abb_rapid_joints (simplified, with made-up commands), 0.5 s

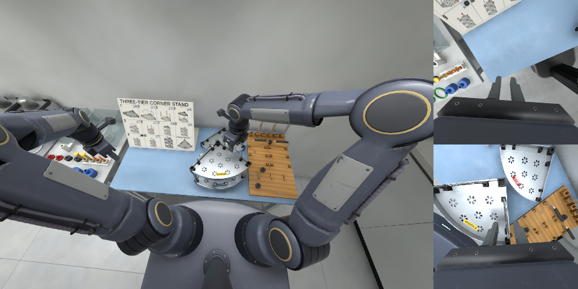R joints -15 31 20 106 -31 60 -2, 397 -42 243, 0 0 -100, 82 -58 0, 32. L joints 30 8 -12 107 -17 53 -64, 309 476 231, 0 0 -100, -50 -86 0, 20. Torso joints 524. Base. Camera 43 7 785, 55 4 -84, 8 -100 0
T_ROB_R: MoveAbsJ [-15.0,31.1,19.5,105.9,-31.2,59.8,-2.3], v10, fine, tool0;
T_ROB_R: g_MoveTo 32.4;
T_ROB_L: MoveAbsJ [29.9,7.6,-12.3,106.9,-16.6,53.0,-63.7], v10, fine, tool0;
T_ROB_L: g_MoveTo 19.6;
Set_torso [523.8];
Set_base [0.0,0.0,0.0];

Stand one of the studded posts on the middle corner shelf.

T_ROB_R: MoveAbsJ [-7.1,26.6,14.1,100.5,-28.8,54.0,1.5], v300, fine, tool0;
T_ROB_R: g_MoveTo 28.4;
Set_base [0.0,-0.1,0.0];
